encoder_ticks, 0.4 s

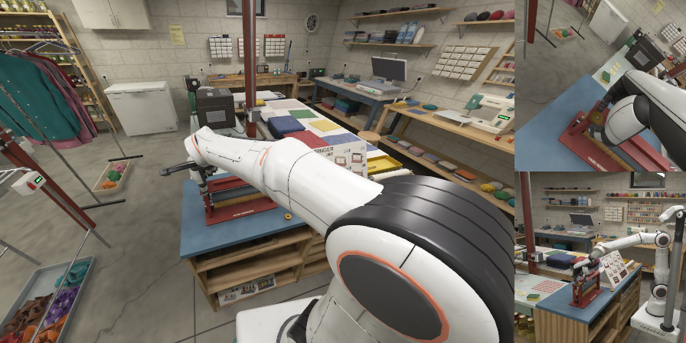R joints -30 -3 111 -23 40 9, 555 278 201, 4 1 -100, 95 32 4, 18, tips 23 38 176, 22 92 178, 10 63 90, -14 60 80, -31 59 73. Torso joints 457. Base. Camera 26 144 676, 78 -13 -62, -16 -99 0
1706,2011,3306,1784,2506,2153,18,23,38,176,22,92,178,10,63,90,-14,60,80,-31,59,73,457,0,0,2048

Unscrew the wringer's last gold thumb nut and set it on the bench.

1721,1994,3315,1804,2537,2108,17,22,39,176,22,93,178,9,61,101,-14,58,89,-30,55,83,457,0,0,2048
